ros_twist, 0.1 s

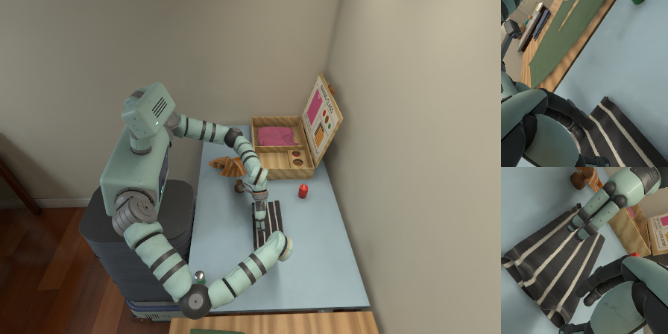R 550 -201 68, 17 -1 -99, 6 100 0, 33, tips 12 17 104, 18 62 105, 3 62 106. L 488 -95 73, 14 0 -99, -2 100 0, 33, tips 13 -17 104, 18 -62 105, 3 -62 106. Base. Camera 411 -762 1042, 3 72 -70, 100 -3 2

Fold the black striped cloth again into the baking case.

right_twist: {linear: {x: -0.139, y: 0.063, z: 0.015}, angular: {x: -0.05, y: 0.06, z: 0.00}}
right_gripper: {position: 0.036}
right_thumb: {thumb_x: -0.001, thumb_y: -0.013, thumb_z: 0.000}
right_index: {index_x: 0.000, index_y: 0.014, index_z: 0.000}
right_middle: {middle_x: 0.000, middle_y: 0.000, middle_z: 0.000}
left_twist: {linear: {x: 0.106, y: 0.117, z: -0.003}, angular: {x: 0.00, y: 0.00, z: 0.00}}
left_gripper: {position: 0.036}
left_thumb: {thumb_x: -0.004, thumb_y: 0.011, thumb_z: 0.000}
left_index: {index_x: 0.000, index_y: 0.000, index_z: 0.000}
left_middle: {middle_x: 0.000, middle_y: -0.013, middle_z: 0.000}
cmd_vel: {linear: {x: 0.000, y: 0.000}, angular: {z: 0.00}}
